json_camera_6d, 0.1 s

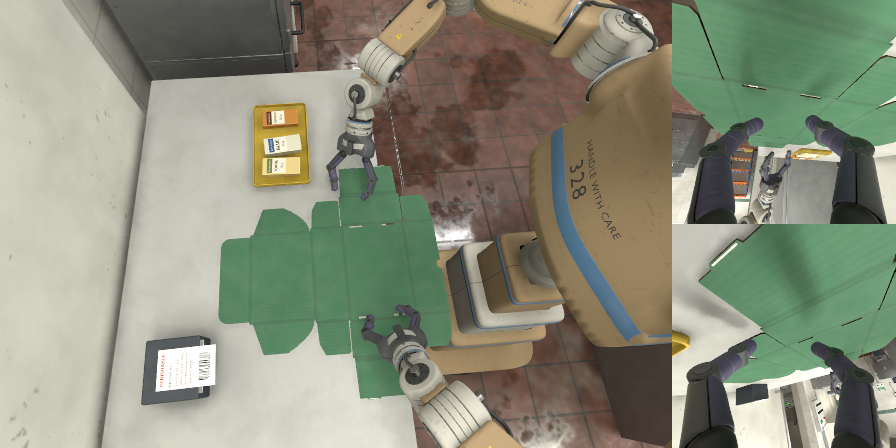R 34 -84 924, -11 86 50, 88 32 -35, 64, tips 0 -41 146, 0 40 147. L 108 195 797, -14 -25 96, -95 31 -5, 49, tips 0 34 146, 0 -32 146. Base. Camera 867, 1 -38 -93
{"right": {"position": [0.034, -0.084, 0.924], "rotation": [0.457, -0.397, 0.796, 0.882, 0.317, -0.349], "gripper": 0.064, "thumb": [0.000, -0.041, 0.146], "index": [0.000, 0.040, 0.147]}, "left": {"position": [0.108, 0.195, 0.797], "rotation": [0.281, 0.917, 0.283, -0.950, 0.307, -0.054], "gripper": 0.049, "thumb": [0.000, 0.034, 0.146], "index": [0.000, -0.032, 0.146]}, "base": [0.000, 0.000, 0.000]}

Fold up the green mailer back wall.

{"right": {"position": [0.026, -0.087, 0.922], "rotation": [0.474, -0.348, 0.809, 0.871, 0.321, -0.373], "gripper": 0.072, "thumb": [0.000, -0.044, 0.146], "index": [0.000, 0.044, 0.147]}, "left": {"position": [0.123, 0.156, 0.817], "rotation": [0.179, 0.958, 0.224, -0.980, 0.194, -0.049], "gripper": 0.050, "thumb": [0.000, 0.034, 0.146], "index": [0.000, -0.033, 0.146]}, "base": [0.000, 0.000, 0.000]}
